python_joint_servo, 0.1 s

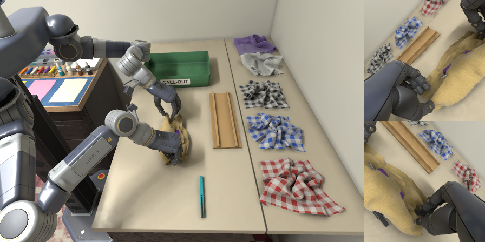R joints 56 73 -83 110 52 -71 38, 507 -174 29, 3 1 -100, 97 25 3, 0, tips 16 40 125, 23 52 126, 7 52 126, -12 47 121, -28 49 109. L joints 22 72 -76 107 40 -91 63, 483 14 51, 3 0 -100, -98 19 -3, 20, tips 15 -29 125, 21 -64 125, 4 -64 125, -13 -65 122, -27 -66 109. Torso joints 561. Base. Camera 602 -637 641, -7 71 -70, 100 4 -7
right.servo_j([0.975, 1.267, -1.445, 1.915, 0.913, -1.239, 0.661])
right.gripper.move(0.000)
right.move_thumb(0.016, 0.040, 0.125)
right.move_index(0.023, 0.052, 0.126)
right.move_middle(0.007, 0.052, 0.126)
right.move_ring(-0.012, 0.047, 0.121)
right.move_little(-0.028, 0.049, 0.109)
left.servo_j([0.385, 1.259, -1.333, 1.860, 0.698, -1.597, 1.098])
left.gripper.move(0.020)
left.move_thumb(0.015, -0.029, 0.125)
left.move_index(0.021, -0.064, 0.125)
left.move_middle(0.004, -0.064, 0.125)
left.move_ring(-0.013, -0.065, 0.122)
left.move_little(-0.027, -0.066, 0.109)
torso.move(0.561)
base.move(0.000, 0.000, 0.000)

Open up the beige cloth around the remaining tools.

right.move_thumb(0.021, 0.081, 0.103)
right.move_index(0.018, 0.027, 0.114)
right.move_middle(0.005, 0.039, 0.120)
right.move_little(-0.027, 0.050, 0.109)
left.servo_j([0.368, 1.276, -1.314, 1.829, 0.714, -1.587, 1.072])
left.move_thumb(0.015, -0.030, 0.124)
left.move_little(-0.028, -0.066, 0.109)
